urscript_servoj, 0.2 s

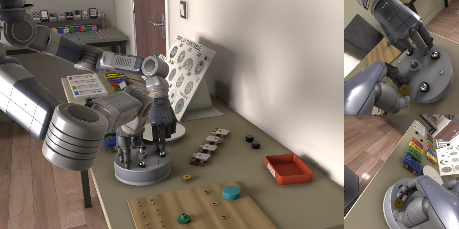R joints 42 72 -104 100 94 -51 -44, 375 -36 64, 0 -1 -100, -10 99 -1, 25, tips 16 27 124, 24 68 126, 6 67 125, -10 42 58, -22 41 52. L joints 36 62 -85 80 89 -66 -52, 476 49 65, 0 1 -100, 0 100 1, 26, tips 15 -26 124, 24 -68 126, 6 -66 125, -10 -43 56, -22 -42 51. Torso joints 588. Base. Camera 344 -1062 596, 15 92 -36, 99 -17 -2
servoj([0.7382, 1.2491, -1.8220, 1.7540, 1.6400, -0.8912, -0.7733]) # right
rq_move(188) # right
set_thumb([0.016, 0.027, 0.124]) # right
set_index([0.024, 0.068, 0.126]) # right
set_middle([0.006, 0.067, 0.125]) # right
set_ring([-0.010, 0.042, 0.058]) # right
set_little([-0.022, 0.041, 0.052]) # right
servoj([0.6221, 1.0736, -1.4761, 1.4025, 1.5557, -1.1504, -0.9163]) # left
rq_move(185) # left
set_thumb([0.015, -0.026, 0.124]) # left
set_index([0.024, -0.068, 0.126]) # left
set_middle([0.006, -0.066, 0.125]) # left
set_ring([-0.010, -0.043, 0.056]) # left
set_little([-0.022, -0.042, 0.051]) # left
set_torso([0.588])
set_base([0.000, 0.000, 0.0000])

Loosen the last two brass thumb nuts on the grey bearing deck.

servoj([0.8194, 1.2154, -1.8730, 1.9001, 1.2647, -0.7905, -0.2172]) # right
rq_move(186) # right
set_ring([-0.010, 0.042, 0.061]) # right
set_little([-0.022, 0.041, 0.054]) # right
servoj([0.4915, 1.1139, -1.4205, 1.2098, 1.7124, -1.3469, -1.3142]) # left
rq_move(184) # left
set_ring([-0.010, -0.041, 0.060]) # left
set_little([-0.021, -0.040, 0.054]) # left
set_base([0.000, 0.000, 0.0001])
